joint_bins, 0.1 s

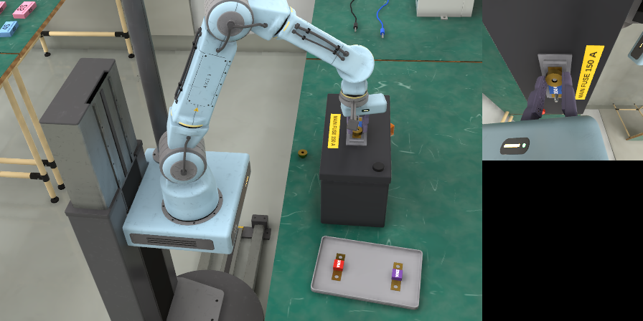R joints -17 17 -1 111 -16 60 -104, 477 120 229, 0 0 -100, -97 -24 0, 25. Torso joints 504. Base. Camera 491 -1080 1222, -19 72 -67, 98 17 -9

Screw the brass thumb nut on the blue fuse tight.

122 128 122 128 131 127 166 0 128 128 128 128
